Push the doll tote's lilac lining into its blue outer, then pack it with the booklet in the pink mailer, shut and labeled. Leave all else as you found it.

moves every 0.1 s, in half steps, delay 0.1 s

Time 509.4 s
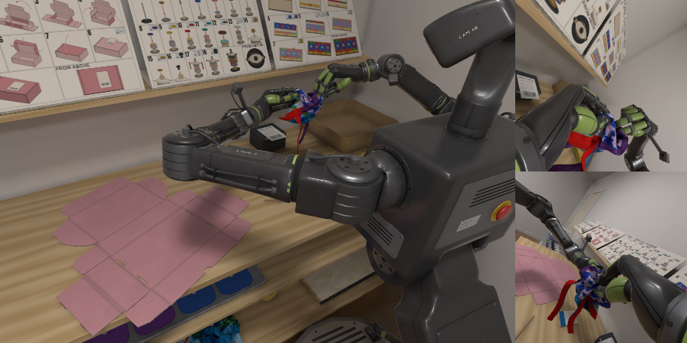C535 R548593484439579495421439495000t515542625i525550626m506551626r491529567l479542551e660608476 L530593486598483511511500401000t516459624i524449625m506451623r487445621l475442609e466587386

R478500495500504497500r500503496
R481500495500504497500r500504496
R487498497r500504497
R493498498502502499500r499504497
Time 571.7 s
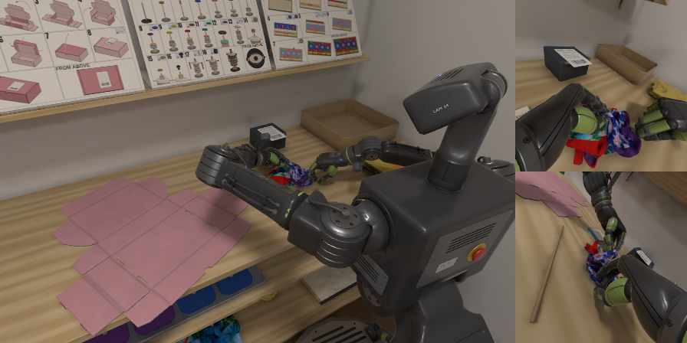C535 R559675488479597508410477538019t516534624i524574626m506562625r491539563l479539558e667646470 L531668500582557502502500400000t516458623i524448626m506451623r491463559l479462554e479608408

R490492498495510491500i500497499r500501501
R492492496497510490500t500499500r500501501
R493494498497510490500r500501501
R493494498496508493500
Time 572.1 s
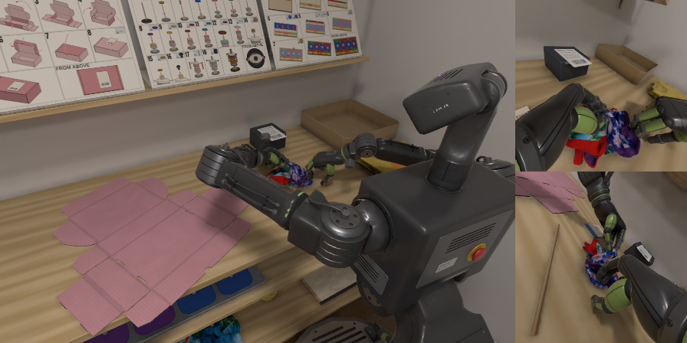C535 R557674488487599507413486547031t515523625i524570625m506569626r491540565l479539560e659645473 L531668500582557502502500400000t516458623i524448626m506451623r491463559l479462554e479608408

R494496500498506494500t500501500i500499501
R496496498497504497500
R499496498499502498500
hold
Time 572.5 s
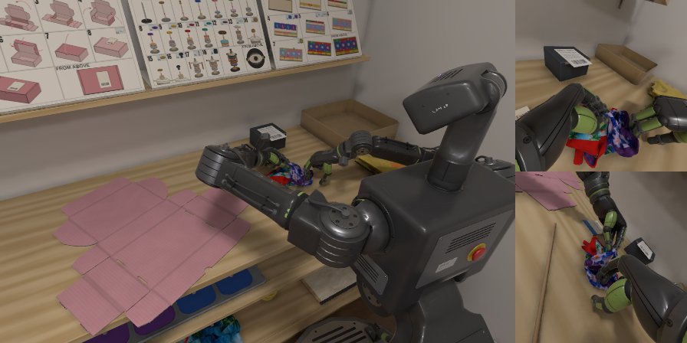C535 R556674488491599505414490550030t515524625i524570626m506569626r491540566l479539560e657645474 L531668500582557502502500400000t516458623i524448626m506451623r491463559l479462554e479608408

hold
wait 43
R497498497500504500500
R495500497499506498500
R492502494497510497500
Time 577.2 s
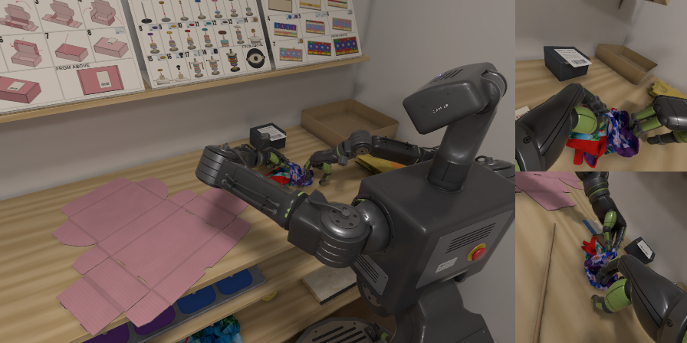C535 R556674488491600505415490552030t515524625i524569626m506569626r491540566l479539560e656645474 L531668500582557502502500400000t516458623i524448626m506451623r491463559l479462554e479608408

R489502493498514494500
R488504492498514494500
R489506493496512495500
R495510497496508495500
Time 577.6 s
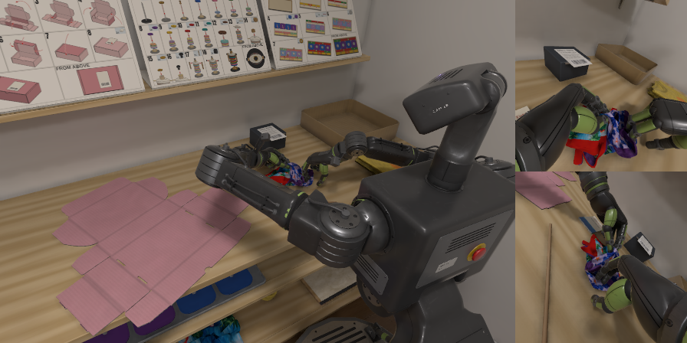C535 R554675486495600503420494559030t515524625i524569626m506569626r491540566l479539560e651646474 L531668500582557502502500400000t516458623i524448626m506451623r491463559l479462554e479608408

R499512498496504495500
R499510498
R500506497499500498500
R502502499
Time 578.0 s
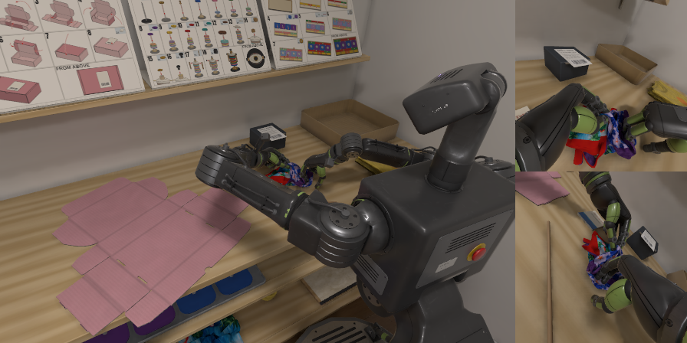C535 R553677486498600501422498562030t515524625i524569626m506569626r491540566l479539560e648647474 L531668500582557502502500400000t516458623i524448626m506451623r491463559l479462554e479608408

hold
Rm501501500
Ri500500499m501501499
hold
Rt500506500i500495500m500495500
Ri500496501m500496501
Rt500506500i500496500m499496500
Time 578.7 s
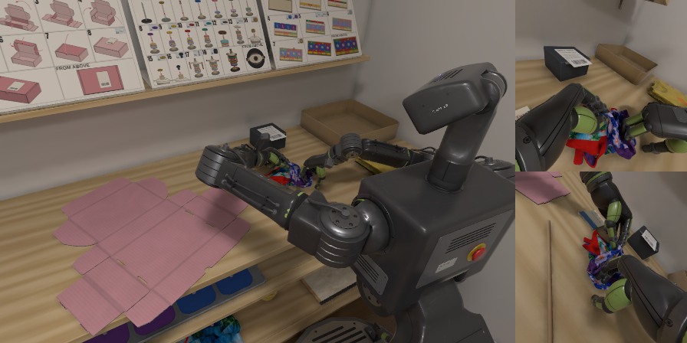C535 R553678486499600501422498562029t515525625i524568625m507569625r491540566l479539560e648647474 L531668500582557502502500400000t516458623i524448626m506451623r491463559l479462554e479608408

Rt500505500i500494500m500495500
Rt500505500i500494500m500494500
Rt500505500i499494500m500495500
Rt500505500i499493500m500495500
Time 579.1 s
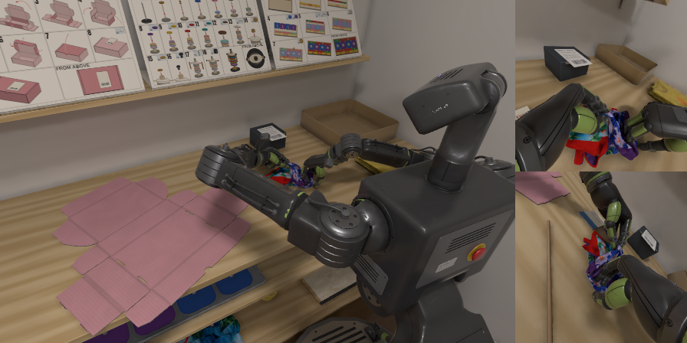C535 R553678486498600501422498562015t515532625i524562626m507562625r491540566l479539560e648647474 L531668500582557502502500400000t516458623i524448626m506451623r491463559l479462554e479608408

Rt500505500i500493500m500495500
Rt500505500i500493499m500495500
Rt500506500i500492499m500494500
Rt500506500i500493499m500494500
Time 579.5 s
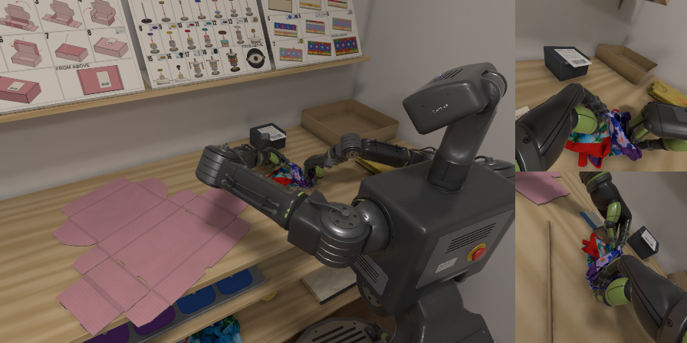C535 R553677486498600501422498562002t515538625i524555626m507555626r491540566l479539560e648647474 L531668500582557502502500400000t516458623i524448626m506451623r491463559l479462554e479608408

Rt500507499i499493498m500494499
Rt500506499i499497499m500497499
Rt502521492i496490496m499490495r499500499l500500499
Rt504536482i494482492m498483490r499500497l500500497
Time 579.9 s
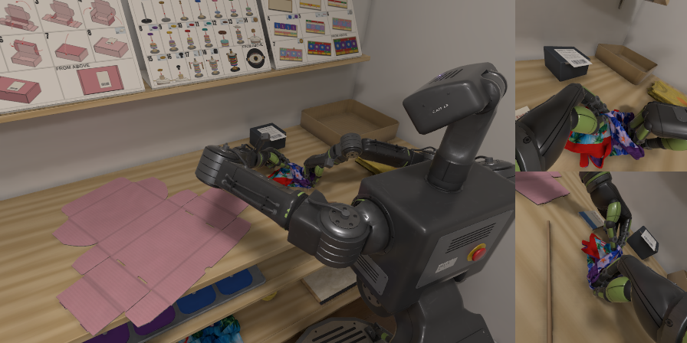C535 R553677486498600501422498562000t515540626i525551626m507553627r491540566l479539560e648647474 L531668500582557502502500400000t516458623i524448626m506451623r491463559l479462554e479608408

Rt507546471i492476488m497477485l501500497
Rr500500497
Rt508544472r500500497l501501498
Rl501500498
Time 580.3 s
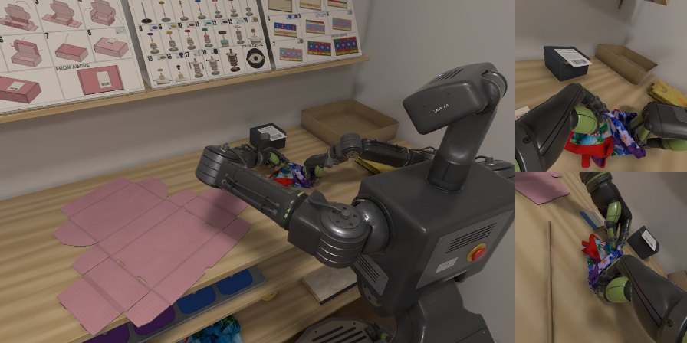C535 R553677486499600501422498562000t514542625i524548625m506552626r490540562l479540557e648647474 L531668500582557502502500400000t516458623i524448626m506451623r491463559l479462554e479608408

Rr500500497l500500498
Rt508544473l500500498
Rr500501497l500500498
Rl500501498
Rr500501498l500501498
Rr500501499
Rr500501499l500501499
Rr500501499
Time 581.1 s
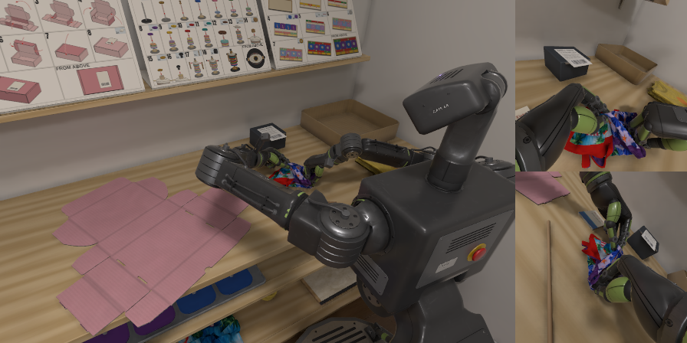C535 R553677486499600501422498562000t514542625i524548625m506552626r490542556l478541551e648647474 L531668500582557502502500400000t516458623i524448626m506451623r491463559l479462554e479608408

R506500498501498502500r500501499
R509500495504494505500
R513498494506492508500
R518496493507490512500
R520496493509490514500
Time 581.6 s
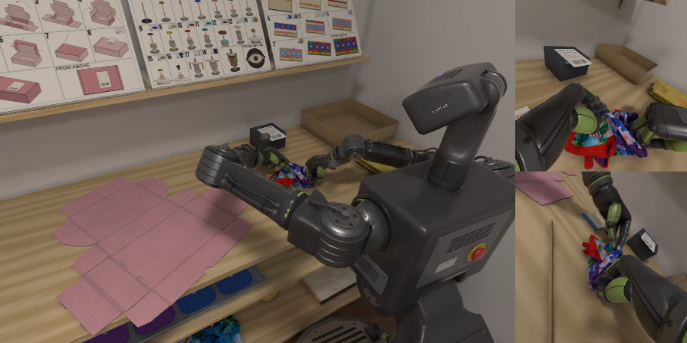C535 R554677485495600503420494559000t514542625i524547625m506552626r490542556l478542551e651647474 L531668500582557502502500400000t516458623i524448626m506451623r491463559l479462554e479608408

R520496493509488514500
R519496495509488514500
R519496495507490512500
R516496494506492508500
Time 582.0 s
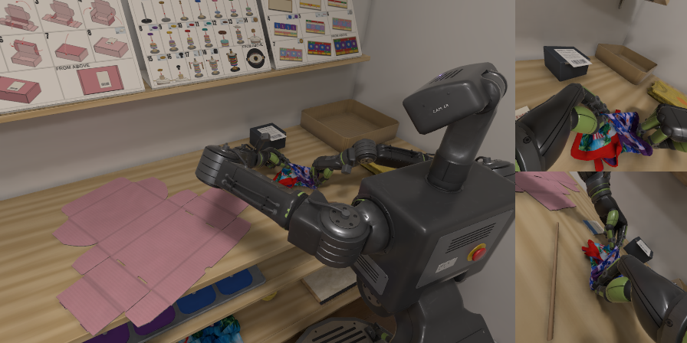C535 R559677485484598509416481551000t514543625i524547625m506552626r490542556l478542551e663649470 L531668500582557502502500400000t516459623i524448626m506451623r491463559l479462554e479608408

R510496494505492506500
hold
R503500497
hold
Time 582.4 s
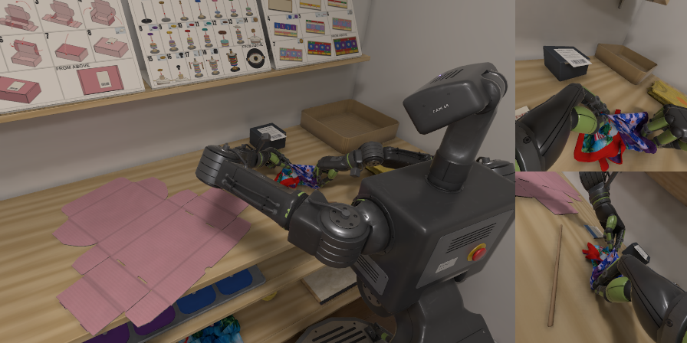C535 R560676484479597511415477547000t514543625i524547625m506552626r490542556l478542551e666648469 L531668500582557502502500400000t516459623i524448626m506451623r491463559l479462554e479608408

hold
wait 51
R499496498501498502500
R498492501503498503500
R495486504502498506500
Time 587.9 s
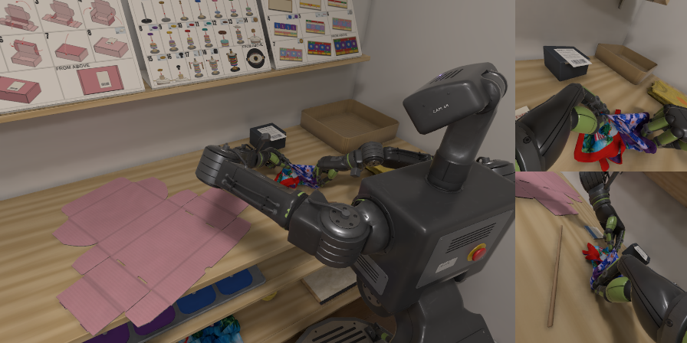C535 R560676484478597512415476546000t514543625i524547625m506552626r490542556l478542551e667648469 L531668500582557502502500400000t516459623i524448626m506451623r491463559l479462554e479608408

R492480506502496506500
R491478508504494507500
R489478509505494509500
R488478510504494507500
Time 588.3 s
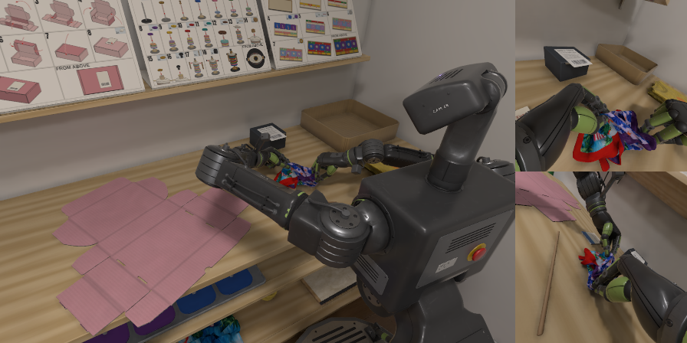C535 R558672486473596513414470543000t514544624i524547625m506552626r490542556l478542551e667648469 L531668500582557502503500400000t516458623i524448626m506451623r491463559l479462554e479608408

R488478510504494507500
R485482510504496507500
R482486510502496506500
R479488510504496505500
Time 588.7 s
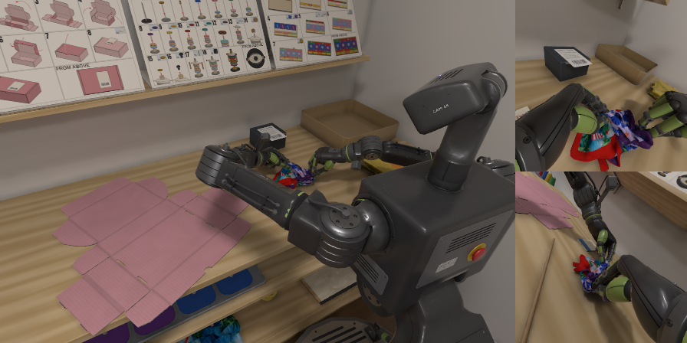C535 R554669489468594514415465539000t514544624i524547625m506552626r490542556l478542551e666647470 L531668500582557502502500400000t516458623i524448626m506451623r491463559l479462554e479608408

R479488510504496505500
R479490510501498504500
R479492510501498504500e484494509
R478496508
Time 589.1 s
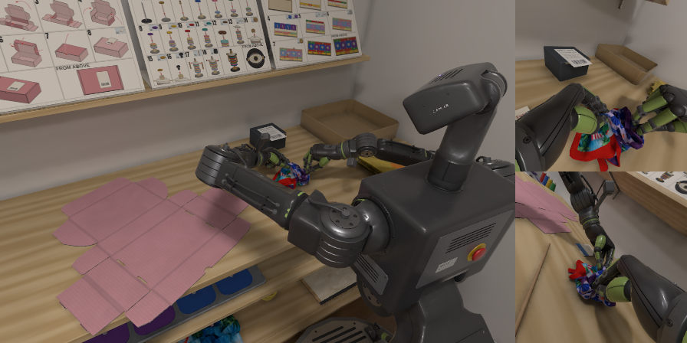C535 R550667491465592515415462536000t514544624i524547625m506552626r490542556l478542551e662647471 L531668500582557502502500400000t516458623i524448626m506451623r491463559l479462554e479608408

R477500507501500502500
R478500508
R480500507501500502500
R485500504
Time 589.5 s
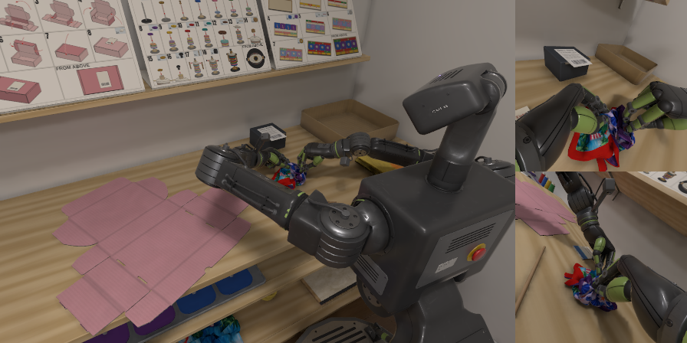C535 R544667493464592515415461535000t514544624i524547625m506552626r490542556l478542551e658646473 L531668500582557502502500400000t516458623i524448626m506451623r491463559l479462554e479608408

R491500502501500502500
hold
hold
hold
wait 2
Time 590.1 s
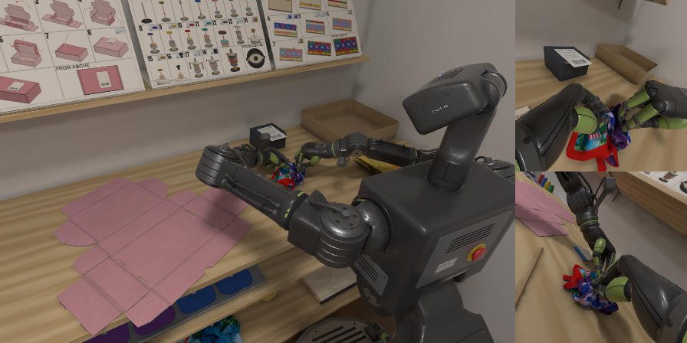C535 R543667494463592516415460535000t514544624i524547625m506552626r490542556l478542551e656647473 L531668500582557502502500400000t516458623i524448626m506451623r491463559l479462554e479608408

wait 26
R499502498
R497504497
R499508496
R498512494499500498500 L500498497
R498516494
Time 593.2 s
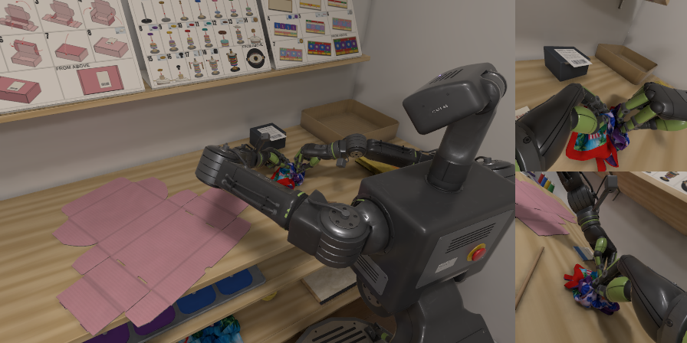C535 R542669494463592516415460535000t514544624i524547625m506552626r490542556l478542551e656648473 L531668500582557502502500400000t516458623i524448626m506451623r491463559l479462554e479608408

R498516494 L499498498
R498514494499500498500 L499498498
R498514494497500497500 L497498497
R497512497499500496500
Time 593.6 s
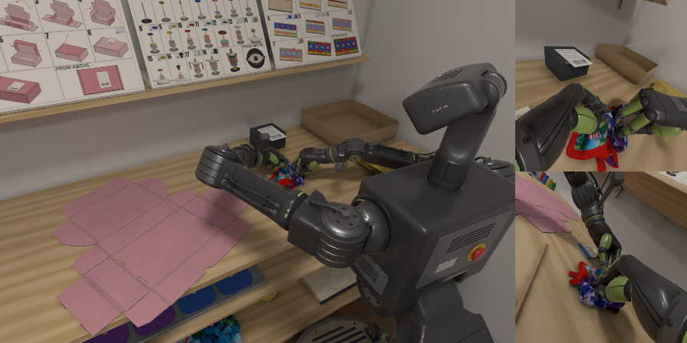C535 R541673492465592514415462535000t514544624i524547625m506552626r490542556l478542551e654650472 L530668500582557502502500400000t516458623i524448626m506451623r491463559l479462554e479608408

R500512497499500496500 L497500497
R500512497499500496500
R500512497499500496500 L499498498
R502510499 L499498498
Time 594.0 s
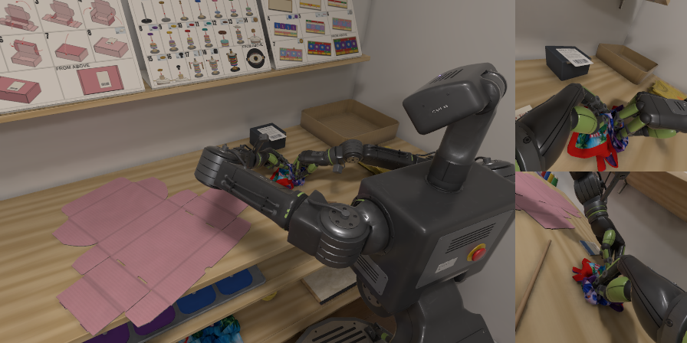C535 R541676492468594513413465536000t514544624i524547625m506552626r490542556l478542551e653650472 L530668499582557502502500400000t516458623i524448626m506451623r491463559l479462554e478609408

R502512499497500497500 L497500497
R502512499
R500514497499500496500 L499498498
hold
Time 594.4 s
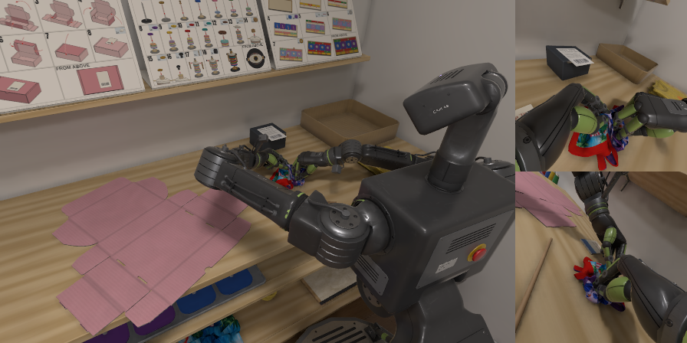C535 R541676492469594513413466536000t514544624i524547625m506552626r490542556l478542551e653650472 L529669499582557502502500400000t516458623i524448626m506451623r491463559l479462554e478609407

R502514499
hold
L500498500
hold
L500498500
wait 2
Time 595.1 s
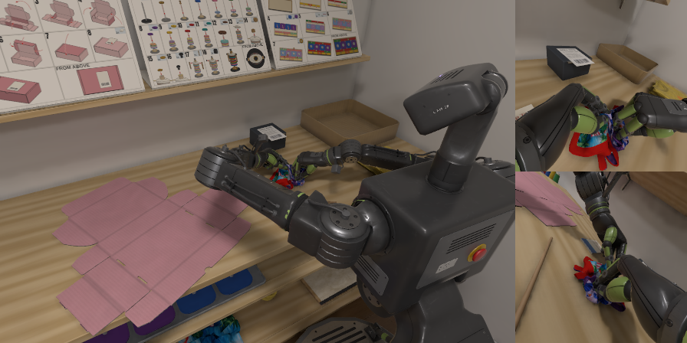C535 R541676492470594513413467536000t514544624i524547625m506552626r490542556l478542551e652650472 L529669499582557502502500400000t516458623i524448626m506451623r491463559l479462554e478609408

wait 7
L499498498
R500514497497500497500 L496496498
R500514497496500493500 L492494499
R500512497496500493500 L490492501
R500512497496502493500 L489492499
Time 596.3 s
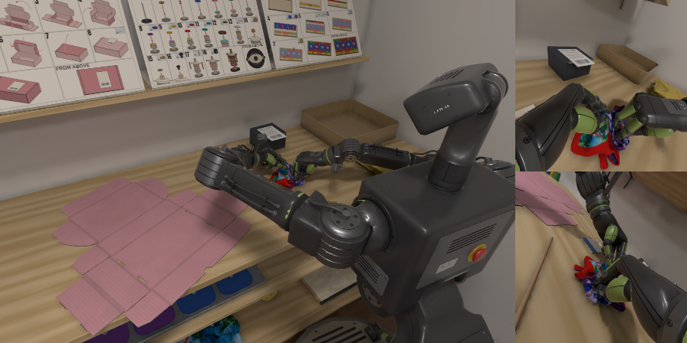C535 R541676492472595512412470536000t514544624i524547625m506552626r490542556l478542551e651649473 L528668499582557502502500400000t516459623i524448626m506451623r491463559l479462554e478609407

R502512499496502493500 L489492499
R502512499496500493500 L490492501
L493492501
hold
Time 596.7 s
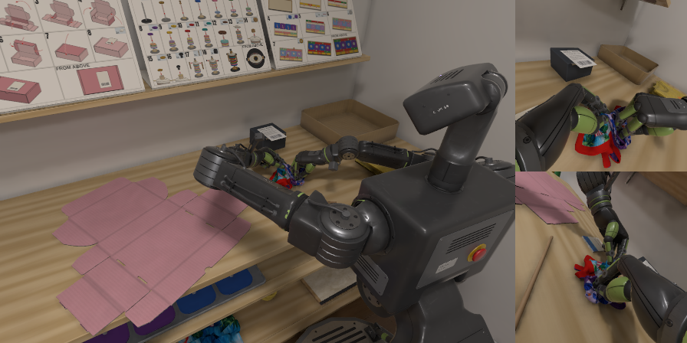C535 R541676492475596510411473537000t514544624i524547625m506552626r490542556l478542551e650648474 L526667499582557502502500400000t516459623i524448626m506451623r491463559l479462554e478608407

hold
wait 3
Ri499506501m499503498
Ri499509502m499509500
Ri499509502m499509499
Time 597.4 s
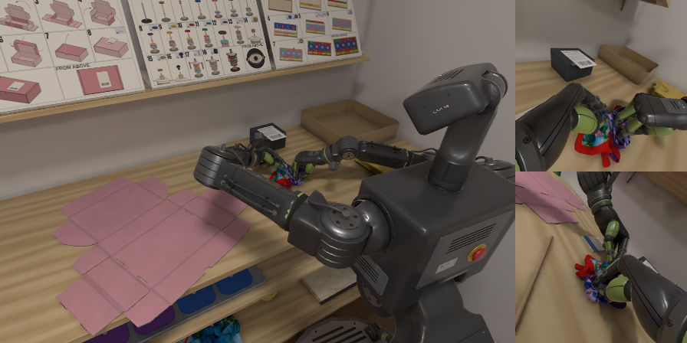C535 R541677492476596510411474537000t513551622i525554627m505559626r490542556l478542551e650647474 L526667499582557502502500400000t516459623i524448626m506451623r491463559l479462554e478608407

Ri497509500m500509498
Ri496509500m500510499r499501500
Ri496509500m500508500
Ri497509499m500504500
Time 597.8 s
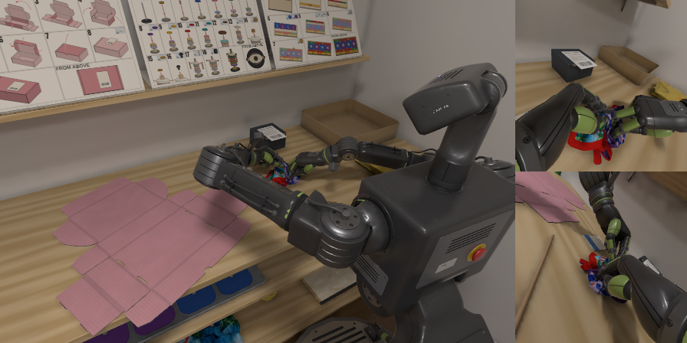C535 R541678492476597510411474537000t514575608i524570628m504573625r490543556l478542551e650648473 L525667499582557502503500400000t516458623i524448626m506451623r491463559l479462554e478608407

Ri498509499
Ri498505499
Ri498500498
hold
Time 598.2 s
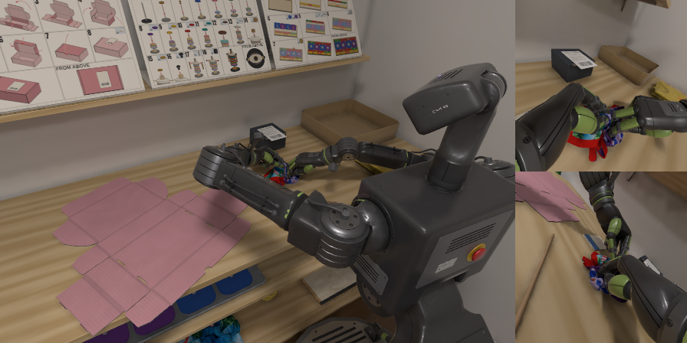C535 R541678492476597510411474537000t515580604i524576626m504576625r489543556l478542551e650648473 L525667499582557502502500400000t516458623i524448626m506451623r491463559l479462554e478608407

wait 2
Rt503489507
Rt500472516
Rt499472516
Rt497474512
Ri499500500
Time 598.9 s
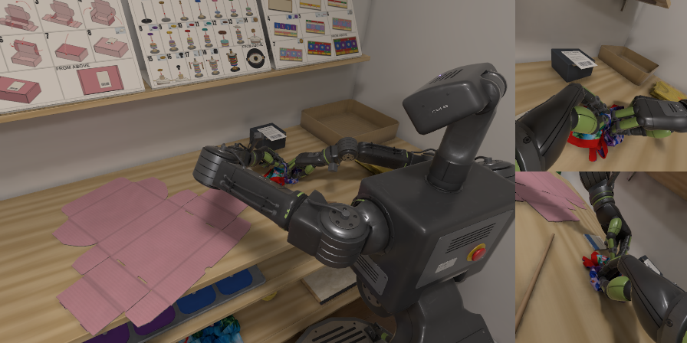C535 R541678492476597510411474537005t515555619i522575625m504575625r489543556l478542551e650648473 L525667499582557502502500400000t516458623i524448626m506451623r491463559l479462554e478608407

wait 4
R502502499
R502504499
R500506497
R502506496
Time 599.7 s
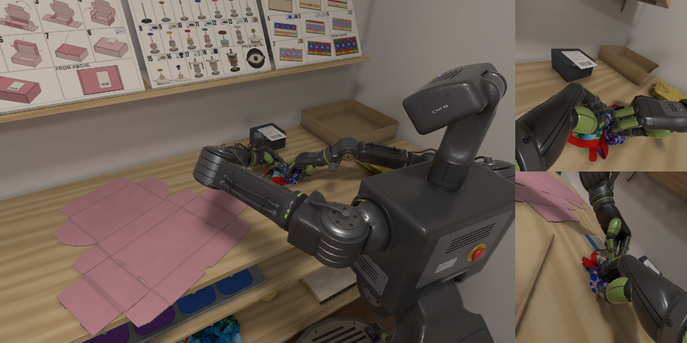C535 R541678492476597510411474537011t513549621i521575625m504575625r489543556l478542551e650648473 L525667499582557502502500400000t516458623i524448626m506451623r491463559l479462554e478608407

R503508497
R502508499
hold
hold
hold
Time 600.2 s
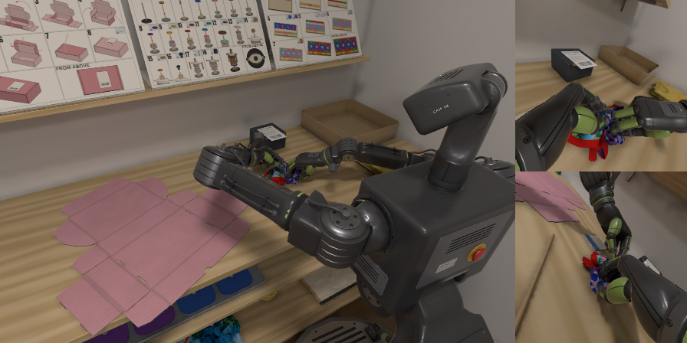C535 R541678492476596510411474537011t513549621i521575625m504575625r489543556l478542551e650648473 L525667499582557502502500400000t516458623i524448626m506451623r491463559l479462554e478608407

Rt499493502i500508500m500508500
Ri500516500m500514500
Rm500514500
hold
hold
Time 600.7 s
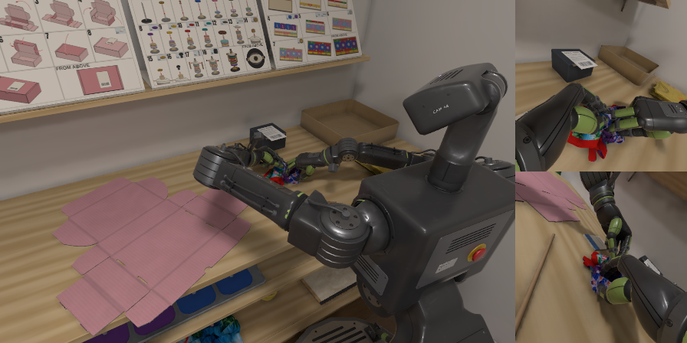C535 R541678492476597510411474537022t513549620i521587625m504587625r489543556l478542551e650648473 L525667499582557502503500400000t516458623i524448626m506451623r491463559l479462554e478608407

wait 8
R499506498499500498500 L502498499
R499506498497500497500 L499500498
R499506498498500494500 L496500498
R500506500496500493500 L492500499
R500506500496500493500 L492498499
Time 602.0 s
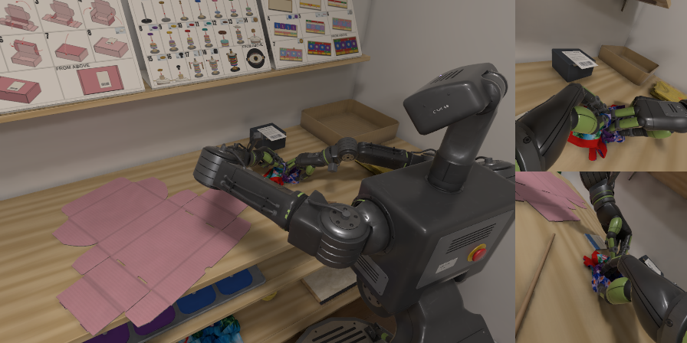C535 R541678492477597509411475537023t512550620i521588625m504588625r489543556l478542551e649648474 L525667499582557502502500400000t516458623i524448626m506451623r491463559l479462554e478608407

R499508498496500493500 L492498499
R502508499498500494500 L493498501
R502508499499500496500 L496498501
R502508499499500496500
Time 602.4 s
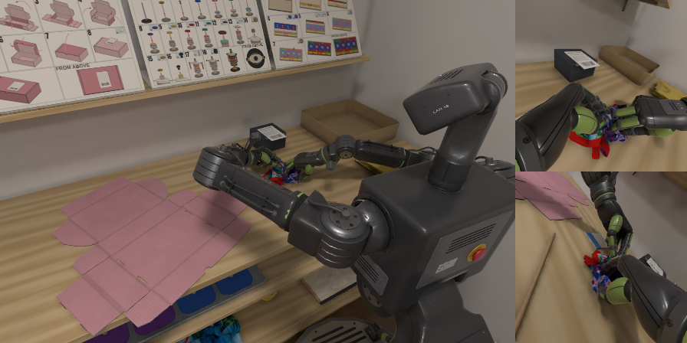C535 R541678492481598508410480537024t512550620i521589625m504589625r489543556l478542551e647646474 L523667499582557502502500400000t516458623i524448626m506451623r491463559l479462554e478609407

hold
hold
Ri500501501m500515500
Ri500505500m500517499
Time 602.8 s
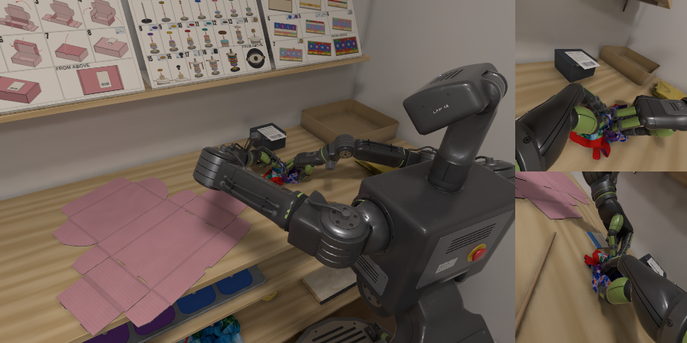C535 R541678492482598508409481537024t512550620i521589625m504589625r489543556l478542551e647646475 L523667499582557502502500400000t516458623i524448626m506451623r491463559l479462554e478609407

Ri500506500m500516499
Ri500507500m500512500
Rm500510500
Rt500491504i500506500
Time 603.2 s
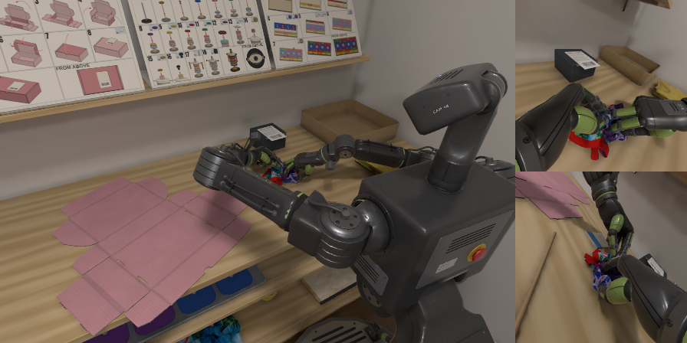C535 R541679492482598508409481537033t512551620i521595626m504603626r489543556l478542551e647646475 L523667500582557502502500400000t516459623i524448626m506451623r491463559l479462554e478609407

Ri500507499m500507499
Ri500508498
Ri501509498
hold
Ri501507498
